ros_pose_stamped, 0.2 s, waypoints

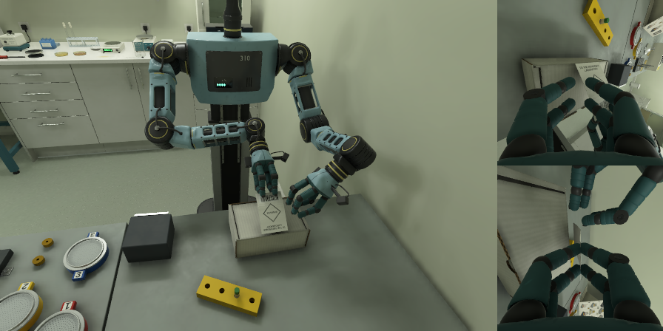R 519 60 962, 90 5 -43, 43 2 90, 0, tips 18 -4 129, 19 6 130, -19 5 130, -19 -4 129. L 572 130 949, 10 -67 -74, 10 -73 67, 13, tips 18 15 131, 19 -14 131, -19 -15 131, -19 15 131. Base. Camera 1041 -94 1469, -78 14 -60, 15 99 4
right_pose: {position: {x: 0.5193, y: 0.0597, z: 0.9620}, orientation: {x: 0.582, y: 0.615, z: 0.386, w: 0.367}}
right_gripper: {position: 0.0000}
right_thumb: {thumb_x: 0.0184, thumb_y: -0.0041, thumb_z: 0.1289}
right_index: {index_x: 0.0186, index_y: 0.0055, index_z: 0.1301}
right_middle: {middle_x: -0.0186, middle_y: 0.0055, middle_z: 0.1298}
right_ring: {ring_x: -0.0186, ring_y: -0.0042, ring_z: 0.1292}
left_pose: {position: {x: 0.5724, y: 0.1298, z: 0.9490}, orientation: {x: 0.930, y: 0.067, z: 0.030, w: 0.360}}
left_gripper: {position: 0.0131}
left_thumb: {thumb_x: 0.0183, thumb_y: 0.0148, thumb_z: 0.1312}
left_index: {index_x: 0.0186, index_y: -0.0145, index_z: 0.1308}
left_middle: {middle_x: -0.0186, middle_y: -0.0151, middle_z: 0.1309}
left_ring: {ring_x: -0.0186, ring_y: 0.0147, ring_z: 0.1310}
base: {forward: 0.0000, left: 0.0000, turn_left: 0.000}

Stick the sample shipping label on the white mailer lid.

right_pose: {position: {x: 0.5058, y: 0.0597, z: 0.9408}, orientation: {x: 0.592, y: 0.625, z: 0.370, w: 0.350}}
right_thumb: {thumb_x: 0.0184, thumb_y: 0.0200, thumb_z: 0.1129}
right_index: {index_x: 0.0186, index_y: -0.0335, index_z: 0.0967}
right_middle: {middle_x: -0.0186, middle_y: -0.0327, middle_z: 0.0973}
right_ring: {ring_x: -0.0186, ring_y: 0.0322, ring_z: 0.0970}
left_pose: {position: {x: 0.5724, y: 0.1227, z: 0.9492}, orientation: {x: 0.930, y: 0.067, z: 0.030, w: 0.360}}
left_gripper: {position: 0.0137}
left_thumb: {thumb_x: 0.0183, thumb_y: 0.0153, thumb_z: 0.1313}
left_index: {index_x: 0.0186, index_y: -0.0148, index_z: 0.1309}
left_middle: {middle_x: -0.0186, middle_y: -0.0155, middle_z: 0.1310}
left_ring: {ring_x: -0.0186, ring_y: 0.0150, ring_z: 0.1311}
base: {forward: -0.0001, left: 0.0000, turn_left: 0.000}
